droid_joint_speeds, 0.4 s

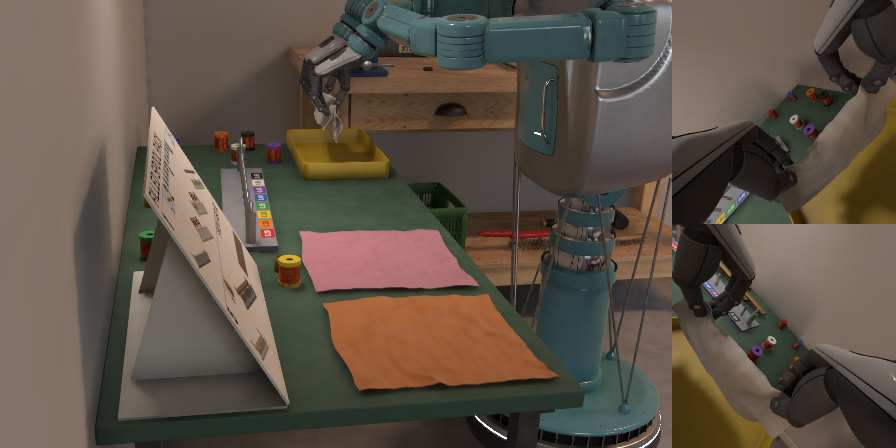R joints 91 59 -80 109 60 -66 47, 572 -267 140, 0 0 -100, 99 13 0, 2, tips 15 38 122, 21 54 124, 5 58 124. L joints 96 -4 -86 74 49 -80 72, 576 -102 140, 0 0 -100, -99 15 0, 0, tips 15 -41 123, 21 -55 125, 4 -55 125. Torso joints 233. Base. Camera 894 1704 535, -17 -92 -34, -98 17 3

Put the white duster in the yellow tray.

[-0.06, 0.08, -0.08, 0.15, -0.11, 0.06, 0.12, 1.00, 0.000, 0.000, 0.000, 0.000, 0.000, 0.000, 0.000, 0.000, 0.000, -0.08, 0.05, -0.06, 0.15, -0.08, -0.02, 0.12, 1.00, 0.000, 0.000, 0.000, 0.000, 0.000, 0.000, 0.000, 0.000, 0.000, 0.005, 0.000, 0.000, 0.000]
